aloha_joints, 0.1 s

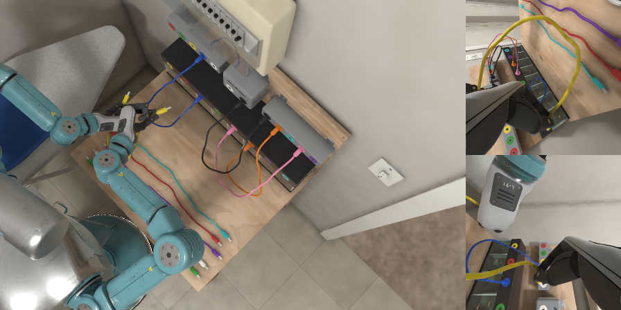R joints 136 18 -97 115 46 -68 45, 556 35 267, 74 -17 -65, 46 83 31, 0, tips 14 39 126, 16 54 126, 6 44 67. L joints 144 39 -122 138 48 -66 26, 519 163 150, 67 49 -56, -47 86 21, 0, tips 15 -37 125, 17 -53 126, 7 -44 68. Torso joints 192. Base. Camera 419 -418 1486, 17 17 -97, 71 -71 0
[2.519, 0.685, -2.136, 2.409, 0.835, -1.156, 0.459, 0.00, 0.015, -0.037, 0.125, 0.017, -0.053, 0.126, 0.007, -0.044, 0.068, 2.369, 0.310, -1.698, 2.000, 0.809, -1.180, 0.783, 0.00, 0.014, 0.039, 0.126, 0.016, 0.054, 0.126, 0.006, 0.044, 0.067, 0.192, 0.000, 0.000, 0.000]

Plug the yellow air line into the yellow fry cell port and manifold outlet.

[2.516, 0.756, -2.175, 2.405, 0.807, -1.034, 0.329, 0.00, 0.016, -0.046, 0.123, 0.018, -0.044, 0.123, 0.007, -0.044, 0.068, 2.338, 0.229, -1.665, 1.866, 0.793, -1.053, 0.711, 0.01, 0.016, 0.050, 0.122, 0.018, 0.044, 0.124, 0.006, 0.044, 0.068, 0.192, 0.000, 0.000, 0.000]
